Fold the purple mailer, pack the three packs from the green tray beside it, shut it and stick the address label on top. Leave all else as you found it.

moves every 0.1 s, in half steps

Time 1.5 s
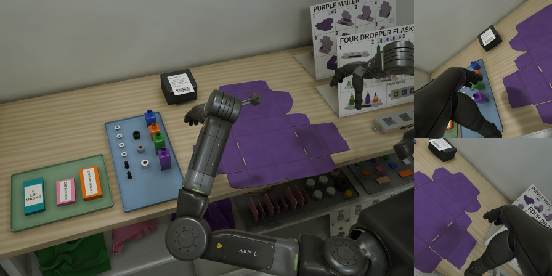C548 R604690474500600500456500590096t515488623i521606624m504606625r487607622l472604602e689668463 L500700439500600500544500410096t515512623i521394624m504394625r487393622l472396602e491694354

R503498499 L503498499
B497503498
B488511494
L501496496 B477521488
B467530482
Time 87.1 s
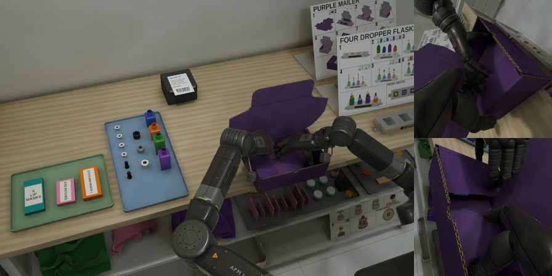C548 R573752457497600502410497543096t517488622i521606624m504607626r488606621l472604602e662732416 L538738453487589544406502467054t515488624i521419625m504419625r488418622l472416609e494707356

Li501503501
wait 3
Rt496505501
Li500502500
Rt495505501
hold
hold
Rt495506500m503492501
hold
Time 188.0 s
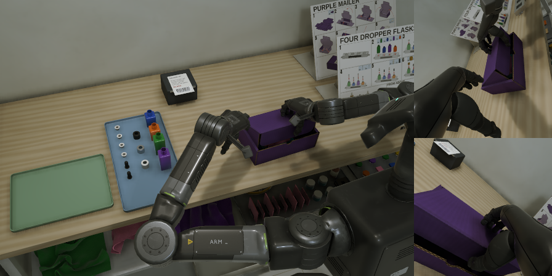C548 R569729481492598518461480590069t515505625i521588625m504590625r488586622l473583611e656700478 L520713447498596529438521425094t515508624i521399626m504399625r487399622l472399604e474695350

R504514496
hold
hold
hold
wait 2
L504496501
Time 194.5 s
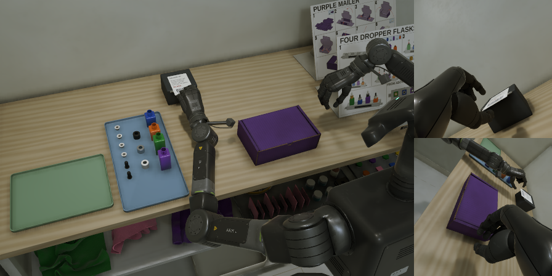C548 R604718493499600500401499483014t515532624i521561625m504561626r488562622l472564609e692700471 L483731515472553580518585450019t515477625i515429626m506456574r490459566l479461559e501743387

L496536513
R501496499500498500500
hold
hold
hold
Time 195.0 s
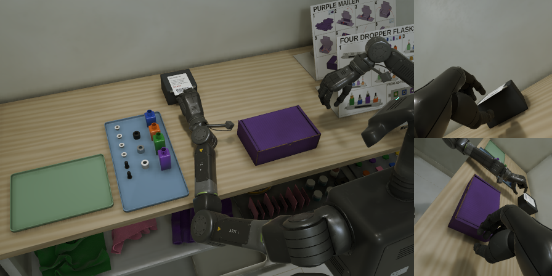C548 R605718494499600500403499478015t515532625i521561625m504561625r488562622l472564609e691700471 L482736517471553580518585450020t515477625i515429626m506456574r490459566l479461559e504746389

hold
R499500499
L499496496
hold
hold
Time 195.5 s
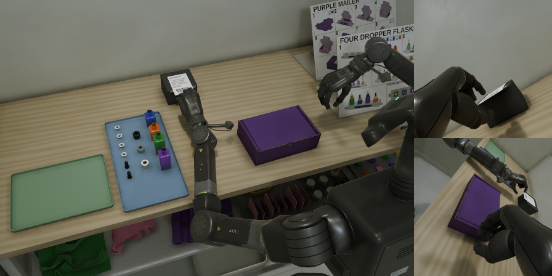C548 R604718494500600500403500478015t515532625i521561625m504561625r488562622l472564609e691700471 L482736517471553580518585450020t515477625i515429626m506456574r490459566l479461559e504746389

hold
L491498525t500494500i500505500
L482496548t500493500i500506500
L482496551t500493500i500506500
L488498531t500494499i500507499
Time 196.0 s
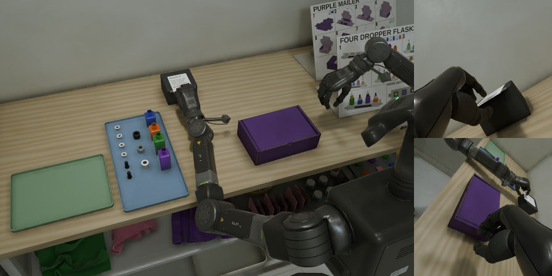C548 R604718494500600500402500478015t515532625i521561625m504561625r488562622l472564609e691700471 L479736524471553580518585450011t515471625i515434626m506456574r490459566l479461559e507743397

L494496514t500494500i500507500
Lt500495500
Lt500496500i500505500
Lt500494500i501507500
Lt500494500i501506500
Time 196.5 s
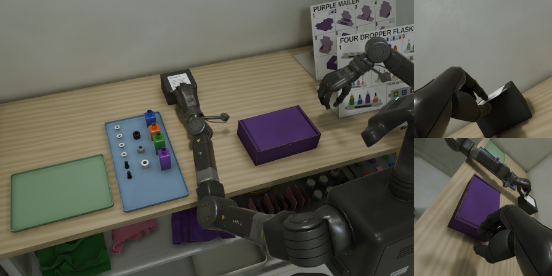C548 R604718494500600500403500478015t515532625i521561625m504561625r488562622l472564609e691700471 L478736526471553580518585450000t515464625i516443626m506456574r490459566l479461559e508742399

Lt500494499i501506499
Lt501497499
Lt501495498i501507498m500500498r500500498l500500499
Lm500500497r500500497l500500497
Lm500500497
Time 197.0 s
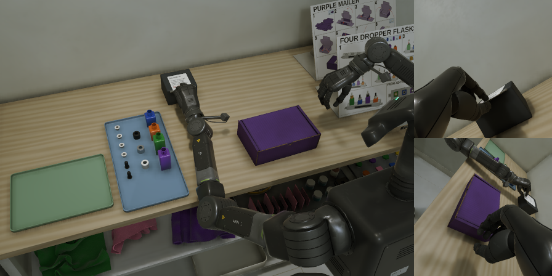C548 R604718494500600500403500478015t515532625i521561625m504561625r488562622l472564609e691700471 L478736526471553580518585450000t515461625i516446626m506456572r490459564l479461557e509742399

Lm500500497r500500497
L501498499m500500497r500499498l500499498
L501486499r500499498
L500470497m500500498
L500460497
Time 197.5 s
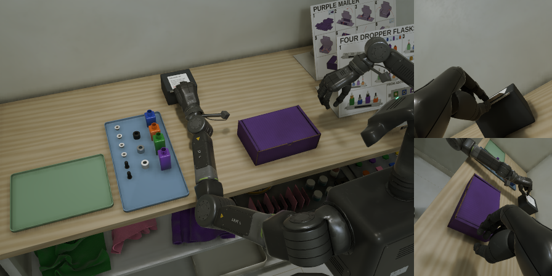C548 R604718494500600500403500478015t515532625i521561625m504561625r488562622l472564609e691700471 L478733526471553580518585450000t515460624i516447626m506456569r490459561l478459555e507740399

L501456496
L501444496
L500432497e465452501
L499424499
L499424499
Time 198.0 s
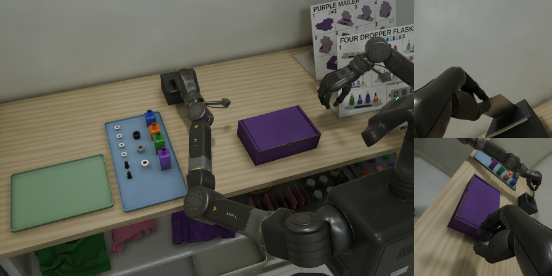C548 R604718494500600500403500478015t515532625i521561625m504561625r488562622l472564609e691700471 L478717526471553580518585450000t515460624i517448626m506456568r490459561l478459555e499731399

L500426497
L501428499
L500452497
hold
hold
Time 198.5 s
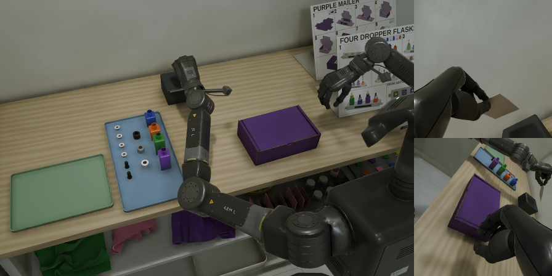C548 R604718494500600500403500478015t515532625i521561625m504561625r488562622l472564609e691700471 L478706526471553580518585450000t515460624i517448626m506456568r490459561l478459555e495723400

L500498497
hold
R494498500 L521496482
R486500506501498499500 L554496455
R479502510501496499500 L581498434e488536459
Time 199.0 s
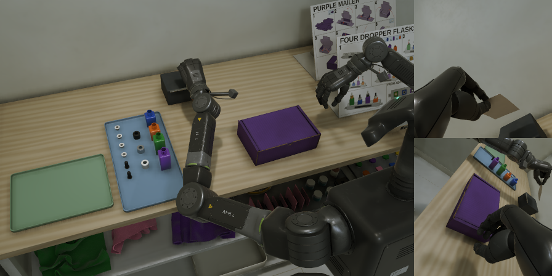C548 R602719495500600500403500477015t515532625i521561625m504561625r488562622l472564609e690700472 L485706521471553580518585450000t515460624i517448626m506456568r490459561l478459555e494725397

R474502511501494501500 L591496427e492534460
R474502511501494501500 L593498426e498532466
R476502512 L591496427500498500500e502528473
R476502512501496499500 L593498429
R474502511503496500500 L597498428
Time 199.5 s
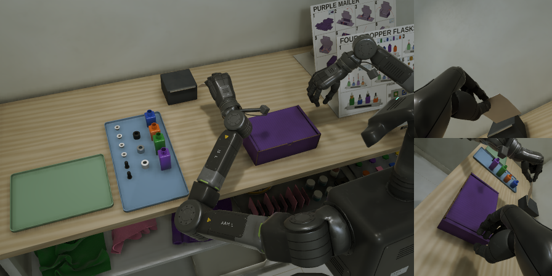C548 R596720499500600501404500473015t515532625i521561625m504561625r488562622l472564609e682700474 L509706502470553580519585451000t515460624i517448626m506456568r490459561l478459555e494734388

R474502511501494501500 L594498427
R474502511501494501500 L596498426e516524499
R474502511 L591496427e520522506
R474502511503496500500 L593496429500498500500e528524514
R476500512503496500500 L597498433e541528524
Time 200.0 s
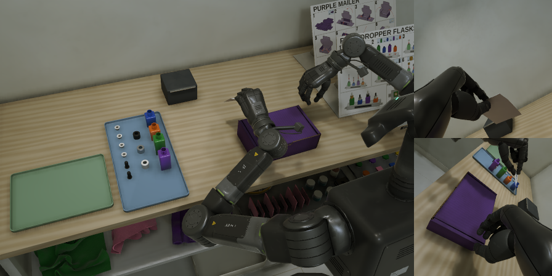C548 R589721502499600502405500468015t515532625i521561625m504561625r488562622l472564609e674700476 L532706484470553580519585451000t515460624i517448626m506456568r490459561l478459555e499741388

R477500511501496501500 L601502440e552528536
R477502511501496501500 L605506462e566528550
R474504511501494501500 L609512494e581526563
R474502511 L612516520e591518567
R476502512503496500500 L609520534499498501500e593512560
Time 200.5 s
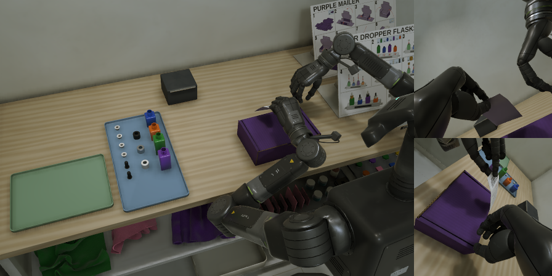C548 R583722505499600502406499465015t515532625i521561625m504561625r488562622l472564609e667700478 L557708480470553579519585451000t515460624i517448626m506456568r490459561l478459555e516747400

R480500508503496500500 L586514528e574504545
L547506513
hold
hold
L497498497
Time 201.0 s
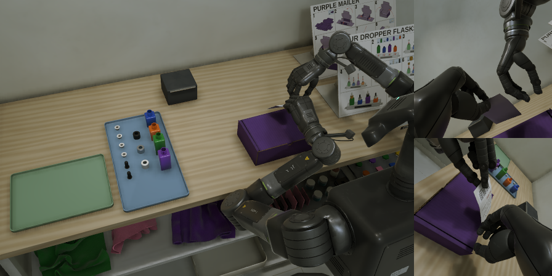C548 R581722506499600503407500463015t515532625i521561625m504561625r488562622l472564609e664699478 L568711484469553579519585451000t515460624i517448626m506456568r490459561l478459555e526748406

hold
hold
R499496499
L497500497
hold
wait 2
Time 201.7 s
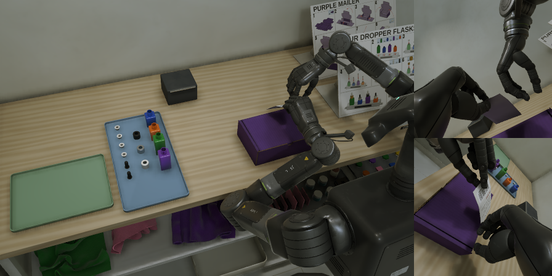C548 R581722507498600503407500463015t515532625i521561625m504561625r488562622l472564609e664699478 L568711484469553579519585450000t515460624i517448626m506456568r490459561l478459555e526748406

L500516497
L501536493
L503544486
R496498493 L506540480
R476502479 L509538477e495518474
